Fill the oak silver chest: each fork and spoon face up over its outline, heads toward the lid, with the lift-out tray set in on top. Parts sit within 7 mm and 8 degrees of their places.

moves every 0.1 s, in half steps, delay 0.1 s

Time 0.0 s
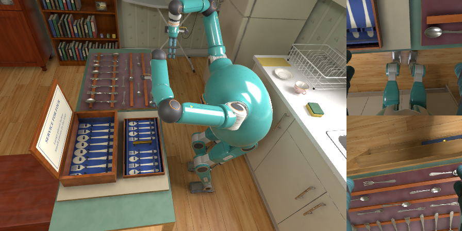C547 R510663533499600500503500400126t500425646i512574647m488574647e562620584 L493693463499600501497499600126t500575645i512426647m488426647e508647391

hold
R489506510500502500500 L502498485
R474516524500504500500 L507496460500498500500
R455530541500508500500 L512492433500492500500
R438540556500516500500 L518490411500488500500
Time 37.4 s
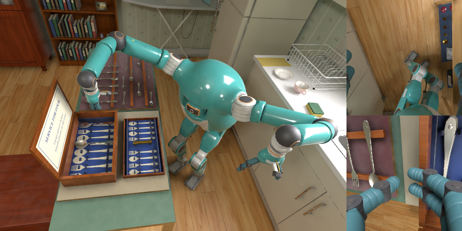C547 R419699447495595532513533406010t500486645i512512647m488513647e439639501 L600684352500600500401500512126t500575645i512426647m488426647e663651384

R503518604477504496500
R502518606477504496500
R499520607477502496500
R499520607478502498500
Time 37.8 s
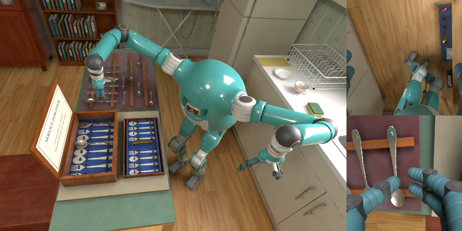C547 R419704470498599515511515402010t500486645i512512647m488513647e441646534 L600684352500600500401500512126t500575645i512426647m488426647e663651384

R500520602480504498500
R501516584488504497500
R501512561e535534551
R500506531500500500500
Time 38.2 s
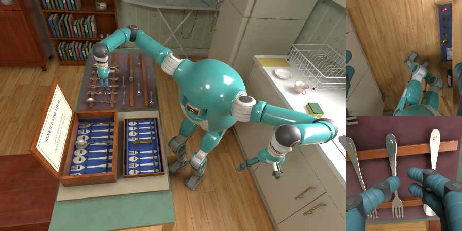C547 R419708491500600500509500400010t500486645i512512647m488513647e452658558 L600684352500600500401500512126t500575645i512426647m488426647e663651384

R499502509
hold
hold
R482514499498500499500t500496500i500504500m500504500
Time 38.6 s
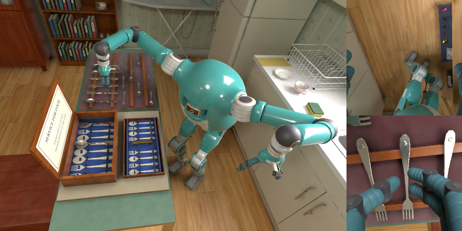C547 R420709496500600500509500400010t500486645i512512647m488513647e454660562 L600684352500600500401500512126t500575645i512426647m488426647e663652384

R465530496494500499500i500505500
R464548495491500499500i500504500
R473556495490500501500
R485548498493502500500
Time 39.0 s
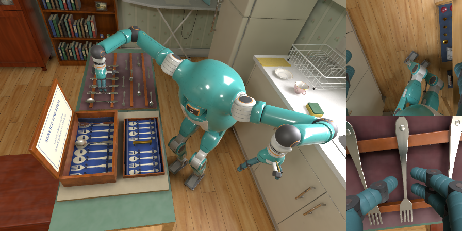C547 R413717495501600495509495401017t500482645i512517647m488516647e454660561 L600684352500600500401500512126t500575645i512426647m488426647e663652384

R496532500
R500516500
hold
hold
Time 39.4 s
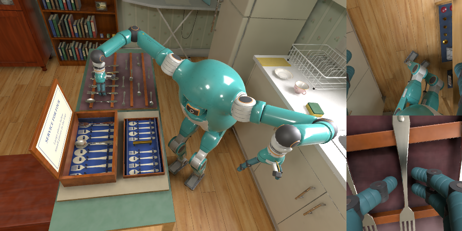C547 R412723494500600493509493401018t500482645i512517647m488517647e454660561 L600684352500600500401500512126t500575645i512426647m488426647e663652384

R500502500t500504500i500495500m500495500
R500504500t500505500m500494500
Ri500495500m500494500
Rt500506500i500494500m500493500
Rt500506500i500494500m500493500
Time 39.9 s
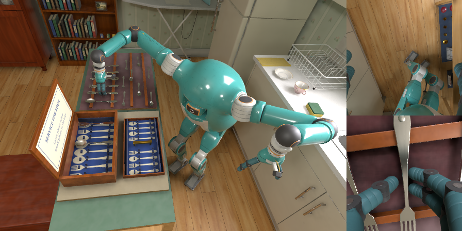C547 R412722495500600493509493401012t500484646i512513647m488512647e454660561 L600684352500600500401500512126t500575645i512426647m488426647e663652384

Rt500507499i500494499m500493499
Rt500502499i500497500m500498499
Rt500508496i500496498m500495497
Rt500514493i500492496m500491495
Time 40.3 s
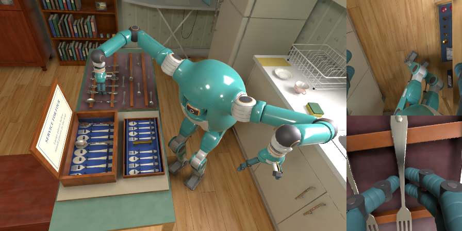C547 R412722495500600493509493401005t500486647i512508647m488507648e454660561 L600684352500600500401500512126t500575645i512426647m488426647e663652384

Rt500519491i500489494m500488494
Rt500517492
Ri500489495
R501498498t500516493
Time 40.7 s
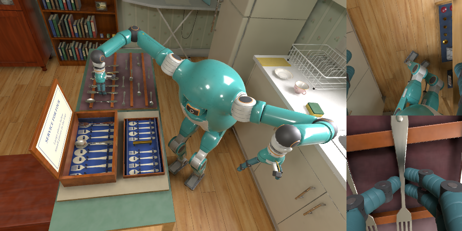C547 R412723495500600493509493401002t500488645i512507646m488506646e454660561 L600684352500600500401500512126t500575645i512426647m488426647e663652384

R501484498
R499464497
R501434491500498500500
R502414480
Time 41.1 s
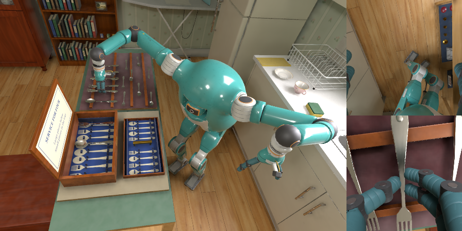C547 R412717494501600493509493401002t500488645i512507646m488506646e454659561 L600684352500600500401500512126t500575645i512426647m488426647e663652384

R506416459503498499500
R509432438504496500500
R511456416504496500500
R515478402
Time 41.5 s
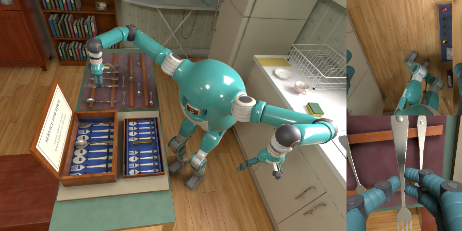C547 R414700483500600495511495401002t500488645i512507646m488506646e449655554 L600684352500600500401500512126t500575645i512426647m488426647e663652384

R516492395503498499500e466460417
R516498395503496499500e472458411
R513500396503496502500e478460408
R515504397
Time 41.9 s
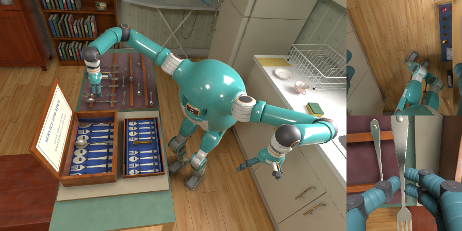C547 R417699461501600497513497401002t500488645i512507646m488506646e442646535 L600684352500600500401500512126t500575645i512426647m488426647e663651384

R516504395502498501500
R515506397502496501500
R513508396502496501500
R514510399
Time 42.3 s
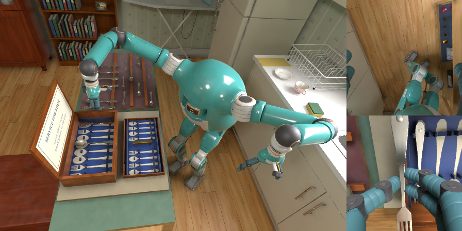C547 R420700438500600500516500401002t500488645i512507646m488506646e438641513 L600684352500600500401500512126t500575645i512426647m488426647e663651384

R513510417500498500500e507494418
R510508441
R504502470
R501502491
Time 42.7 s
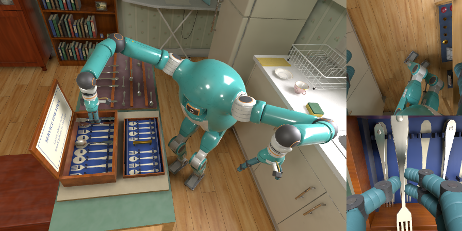C547 R423702421500600501517501401002t500488645i512507646m488506646e439640495 L600684352500600500401500512126t500575645i512426647m488426647e663651384

hold
hold
R490516501
R483534501
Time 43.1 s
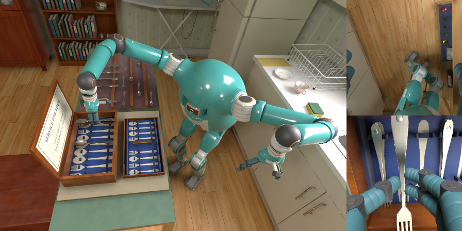C547 R423702421500600500517500401002t500488645i512507646m488506646e439640494 L600684352500600500401500512126t500575645i512426647m488426647e663651384

R487552502
R497560501
R502558501
R500548500499500502500e497512498
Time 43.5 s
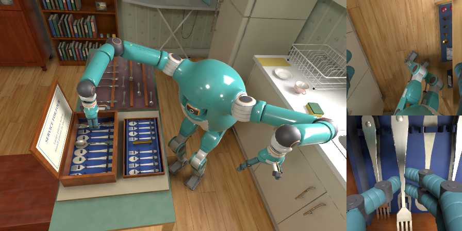C547 R420714421500600500517500401002t500488645i512507646m488506646e438645493 L600684352500600500401500512126t500575645i512426647m488426647e663651384

R500532500
R502518501
R500508500
hold
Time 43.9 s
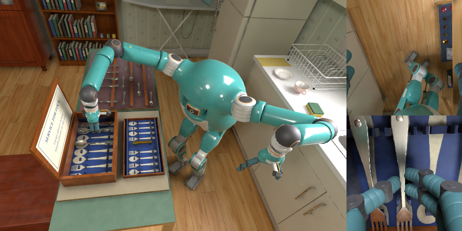C547 R421720421499600500517500401002t500488645i512507646m488506646e437647493 L600684352500600500401500512126t500575645i512426647m488426647e663652384

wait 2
Rt500508497i500494498m500494498
Rt500500499i500499500m500499500
Rt500499500i500501500m500501500
Rt500498500i500503500m500503500
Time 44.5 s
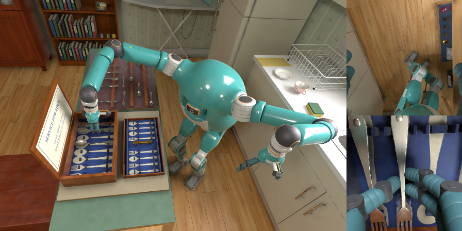C547 R420720421499600500517500401004t500487645i512508647m488507647e437647493 L600684352500600500401500512126t500575645i512426647m488426647e663652384

Rt500497500i500504500m500504500
Rt500495500i500507500m500508500
Rt500497500
Rt500499500
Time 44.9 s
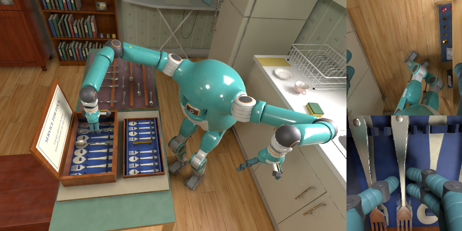C547 R420720421499600500517500401011t500483645i512512647m488511647e437647493 L600684352500600500401500512126t500575645i512426647m488426647e663652384

Rt500501500
hold
hold
hold
R500486500
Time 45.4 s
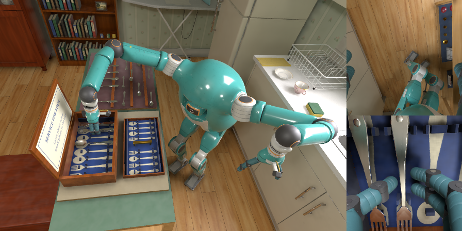C547 R420720421499600500517500401016t500483645i512516647m488516647e437647493 L600684352500600500401500512126t500575645i512426647m488426647e663652384

R500462500
R500434500
R500408500e512466503
R500404512e513462513
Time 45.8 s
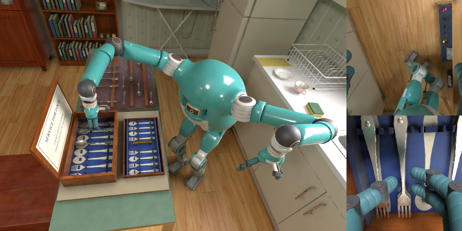C547 R420712421499600500517500401016t500483645i512516647m488516647e438645494 L600684352500600500401500512126t500575645i512426647m488426647e663652384

R502416532e509468528
R501442561501502498500
R502466587501504498500
R501488603500504500500
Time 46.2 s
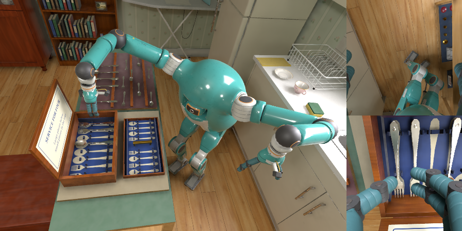C547 R421694431500600500516500401016t500483645i512516647m488516647e439638501 L600684352500600500401500512126t500575645i512426647m488426647e663651384

R501504608500504500500
R502518606
R501528603503504499500
R501540600503504499500
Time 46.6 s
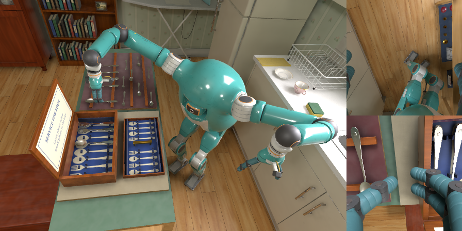C547 R421695454499600499513499401016t500483645i512516647m488516647e440642524 L600684352500600500401500512126t500575645i512426647m488426647e663651384

R501550596501504498500
R502550583
R503544562
R501530538
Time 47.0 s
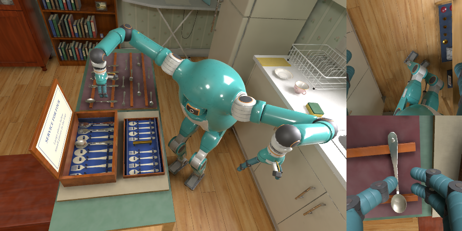C547 R421706474500600500511500401016t500483645i512516647m488516647e444650543 L600684352500600500401500512126t500575645i512426647m488426647e663651384

R500514516
hold
hold
R483516497496500500500t500499500i500501500m500501500
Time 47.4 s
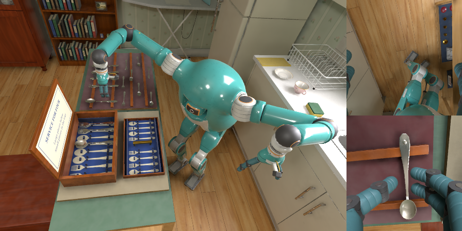C547 R421709477500600500511500401016t500483645i512516647m488516647e446652548 L600684352500600500401500512126t500575645i512426647m488426647e663651384

R468534495493500500500
R467550497491500499500
R474556496491500499500
R487548499494500499500
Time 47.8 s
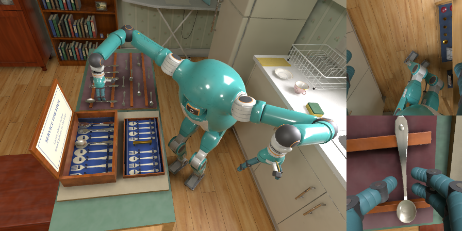C547 R415717476501600495511495401018t500482645i512517647m488517647e445653548 L600684352500600500401500512126t500575645i512426647m488426647e663651384

R497532501
R500516500
hold
hold
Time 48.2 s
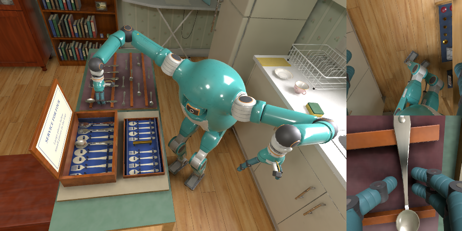C547 R414723476501600493511493401018t500482645i512517647m488517647e445654547 L600684352500600500401500512126t500575645i512426647m488426647e663651384

hold
Rt500504501i500495500m500494500
Rt500504501
Rt500505500i500494500m500494500
Rt500507499i500494499m500493499
Rt500507499i500494500m500493499
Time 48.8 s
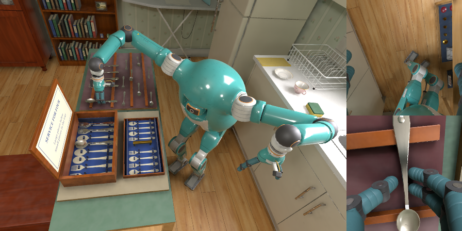C547 R414722476501600494511494401012t500483646i512512647m488512647e445654547 L600684352500600500401500512126t500575645i512426647m488426647e663651384

Rt500507499i500495500m500494499
Rt500501499i500495500m500500499
Rt500507497i500497498m500496498
Rt500513494i500493496m500491496
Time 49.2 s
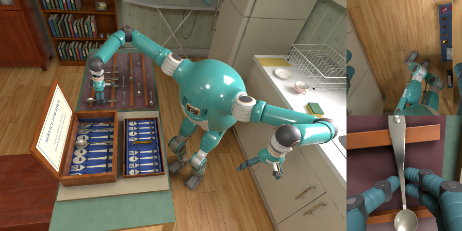C547 R414722476501600494511494401005t500486646i512508647m488508647e445654547 L600684352500600500401500512126t500575645i512426647m488426647e663651384

Rt500519492i500490495m500488495
Ri500490495
Rt500516493
Ri500489495
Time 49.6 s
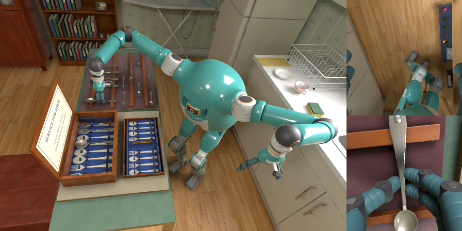C547 R414723476501600493511493401002t500488645i512507646m488507646e445654547 L600684352500600500401500512126t500575645i512426647m488426647e663651384

Rm500488495
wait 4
R501484498
R502462497
R502432489
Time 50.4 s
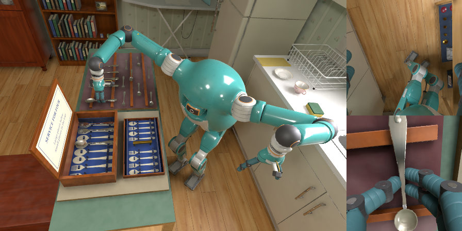C547 R414720476501600493511493401002t500488645i512507646m488507647e445654547 L600684352500600500401500512126t500575645i512426647m488426647e663651384

R502414480502500501500
R506416459
R508432435503498499500e481466442
R511458416503498499500e479458422
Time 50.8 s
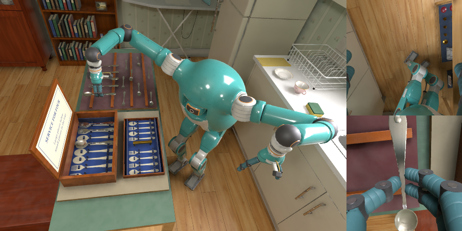C547 R415703469501600494511494401002t500488645i512507646m488507647e444651544 L600684352500600500401500512126t500575645i512426647m488426647e663651384

R512478402503498502500
R515492397
R516498395503500499500
R515500397503500499500
